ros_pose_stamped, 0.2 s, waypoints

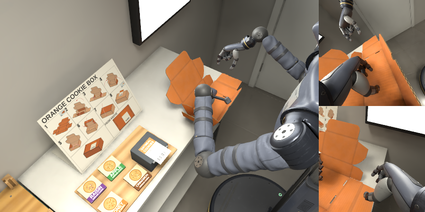R 466 -343 946, 0 46 -89, 100 -1 -1, 35, tips 15 12 124, 15 81 125, 6 44 74, -10 40 66, -21 39 60. L 432 -105 886, -1 -1 -100, -14 99 0, 31, tips 15 -14 125, 15 -78 126, 6 -43 74, -10 -40 66, -21 -39 59. Base. Camera 156 757 1962, 35 -53 -78, -85 -53 -2
right_pose: {position: {x: 0.4661, y: -0.3426, z: 0.9460}, orientation: {x: -0.692, y: -0.682, z: -0.166, w: 0.169}}
right_gripper: {position: 0.0351}
right_thumb: {thumb_x: 0.0149, thumb_y: 0.0124, thumb_z: 0.1244}
right_index: {index_x: 0.0151, index_y: 0.0814, index_z: 0.1253}
right_middle: {middle_x: 0.0063, middle_y: 0.0437, middle_z: 0.0744}
right_ring: {ring_x: -0.0097, ring_y: 0.0399, ring_z: 0.0659}
right_little: {little_x: -0.0214, little_y: 0.0391, little_z: 0.0596}
left_pose: {position: {x: 0.4315, y: -0.1048, z: 0.8865}, orientation: {x: 0.071, y: -0.997, z: 0.003, w: 0.007}}
left_gripper: {position: 0.0315}
left_thumb: {thumb_x: 0.0147, thumb_y: -0.0144, thumb_z: 0.1246}
left_index: {index_x: 0.0148, index_y: -0.0783, index_z: 0.1259}
left_middle: {middle_x: 0.0061, middle_y: -0.0434, middle_z: 0.0742}
left_ring: {ring_x: -0.0097, ring_y: -0.0400, ring_z: 0.0658}
left_little: {little_x: -0.0214, little_y: -0.0392, little_z: 0.0593}
base: {forward: 0.0000, left: 0.0000, turn_left: 0.000}

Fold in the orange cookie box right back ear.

right_pose: {position: {x: 0.4693, y: -0.3435, z: 0.9443}, orientation: {x: -0.702, y: -0.672, z: -0.169, w: 0.168}}
right_gripper: {position: 0.0352}
right_thumb: {thumb_x: 0.0156, thumb_y: 0.0124, thumb_z: 0.1243}
right_index: {index_x: 0.0152, index_y: 0.0816, index_z: 0.1253}
right_middle: {middle_x: 0.0063, middle_y: 0.0429, middle_z: 0.0738}
right_ring: {ring_x: -0.0098, ring_y: 0.0398, ring_z: 0.0655}
right_little: {little_x: -0.0211, little_y: 0.0391, little_z: 0.0596}
left_pose: {position: {x: 0.4314, y: -0.1050, z: 0.8841}, orientation: {x: 0.071, y: -0.997, z: 0.003, w: 0.007}}
left_gripper: {position: 0.0317}
left_thumb: {thumb_x: 0.0148, thumb_y: -0.0146, thumb_z: 0.1246}
left_index: {index_x: 0.0147, index_y: -0.0785, index_z: 0.1259}
left_middle: {middle_x: 0.0060, middle_y: -0.0434, middle_z: 0.0743}
left_ring: {ring_x: -0.0105, ring_y: -0.0400, ring_z: 0.0656}
left_little: {little_x: -0.0211, little_y: -0.0393, little_z: 0.0588}
base: {forward: 0.0001, left: 0.0000, turn_left: 0.000}
